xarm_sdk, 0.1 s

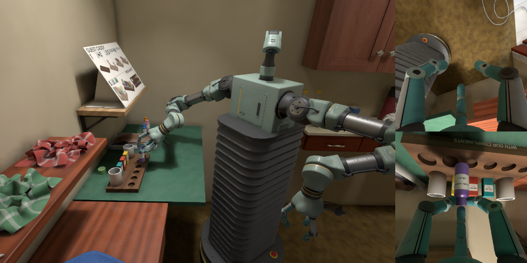R 518 -342 934, 66 -39 -64, 70 62 35, 16, tips 0 -18 147, 16 10 146, -9 5 143. L 245 416 905, 0 0 -100, 50 87 0, 60, tips 0 38 146, 33 -19 146, -33 -19 146. Base. Camera 857 648 1511, -52 -74 -43, -82 57 4
right.set_servo_cartesian([517.7, -341.8, 934.3, 151.3, 43.2, 111.2])
right.set_gripper_position(94)
right.move_thumb(0.0, -18.2, 146.6)
right.move_index(16.2, 10.1, 146.4)
right.move_middle(-8.8, 5.1, 143.1)
left.set_servo_cartesian([244.8, 416.2, 904.5, -179.9, 0.0, 150.2])
left.set_gripper_position(358)
left.move_thumb(0.0, 37.8, 146.5)
left.move_index(32.8, -18.8, 146.5)
left.move_middle(-33.1, -19.1, 146.5)
base.move(0.0, 0.0, 0.0)

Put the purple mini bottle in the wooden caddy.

right.set_servo_cartesian([544.7, -302.8, 932.0, 151.4, 43.2, 109.8])
right.set_gripper_position(3)
right.move_thumb(0.0, -12.2, 144.3)
right.move_index(10.7, 3.0, 143.4)
right.move_middle(-8.7, 5.0, 143.2)
left.set_servo_cartesian([244.8, 416.3, 904.4, -179.9, 0.0, 150.2])
left.move_thumb(0.0, 37.9, 146.4)
left.move_index(32.8, -18.9, 146.4)
left.move_middle(-33.2, -19.2, 146.4)
